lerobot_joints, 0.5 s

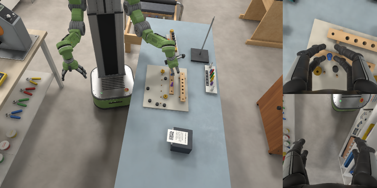R joints 11 -29 69 74 119 149 18, 423 -263 62, 0 0 -100, 0 100 0, 126, tips 18 -74 147, 18 74 147, -18 74 147, -18 -74 147. L joints 20 -9 57 63 116 127 -72, 477 431 61, 1 34 -94, 100 -2 0, 20, tips 18 18 147, 18 -18 147, -18 -18 146, -18 18 147. Torso joints 694. Base. Camera 1382 -35 1143, -56 15 -82, 18 98 5
{"right_j1.pos": 11.0, "right_j2.pos": -29.3, "right_j3.pos": 68.9, "right_j4.pos": 73.7, "right_j5.pos": 118.8, "right_j6.pos": 149.3, "right_j7.pos": 17.8, "right_grip.pos": 100, "right_thumb_x.pos": 18.4, "right_thumb_y.pos": -73.9, "right_thumb_z.pos": 146.7, "right_index_x.pos": 18.4, "right_index_y.pos": 73.7, "right_index_z.pos": 146.7, "right_middle_x.pos": -18.4, "right_middle_y.pos": 73.7, "right_middle_z.pos": 146.7, "right_ring_x.pos": -18.4, "right_ring_y.pos": -73.7, "right_ring_z.pos": 146.7, "left_j1.pos": 20.5, "left_j2.pos": -9.2, "left_j3.pos": 56.9, "left_j4.pos": 62.5, "left_j5.pos": 115.7, "left_j6.pos": 127.5, "left_j7.pos": -72.5, "left_grip.pos": 16, "left_thumb_x.pos": 18.3, "left_thumb_y.pos": 18.0, "left_thumb_z.pos": 146.5, "left_index_x.pos": 18.4, "left_index_y.pos": -17.9, "left_index_z.pos": 146.7, "left_middle_x.pos": -18.4, "left_middle_y.pos": -18.5, "left_middle_z.pos": 146.5, "left_ring_x.pos": -18.4, "left_ring_y.pos": 18.4, "left_ring_z.pos": 146.7, "t1.pos": 693.5, "forward.pos": 0.0, "left.pos": 0.0, "turn_left.pos": 0.0}

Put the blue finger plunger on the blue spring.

{"right_j1.pos": 11.0, "right_j2.pos": -29.3, "right_j3.pos": 68.9, "right_j4.pos": 73.7, "right_j5.pos": 118.8, "right_j6.pos": 149.3, "right_j7.pos": 17.8, "right_grip.pos": 100, "right_thumb_x.pos": 18.4, "right_thumb_y.pos": -73.8, "right_thumb_z.pos": 146.7, "right_index_x.pos": 18.4, "right_index_y.pos": 73.6, "right_index_z.pos": 146.7, "right_middle_x.pos": -18.4, "right_middle_y.pos": 73.6, "right_middle_z.pos": 146.7, "right_ring_x.pos": -18.4, "right_ring_y.pos": -73.6, "right_ring_z.pos": 146.7, "left_j1.pos": 20.5, "left_j2.pos": -9.3, "left_j3.pos": 56.8, "left_j4.pos": 62.6, "left_j5.pos": 115.8, "left_j6.pos": 127.4, "left_j7.pos": -72.4, "left_grip.pos": 6, "left_thumb_x.pos": 18.3, "left_thumb_y.pos": 10.6, "left_thumb_z.pos": 146.5, "left_index_x.pos": 18.4, "left_index_y.pos": -10.9, "left_index_z.pos": 146.7, "left_middle_x.pos": -18.4, "left_middle_y.pos": -11.5, "left_middle_z.pos": 146.5, "left_ring_x.pos": -18.4, "left_ring_y.pos": 11.5, "left_ring_z.pos": 146.7, "t1.pos": 693.5, "forward.pos": 0.0, "left.pos": 0.0, "turn_left.pos": 0.0}
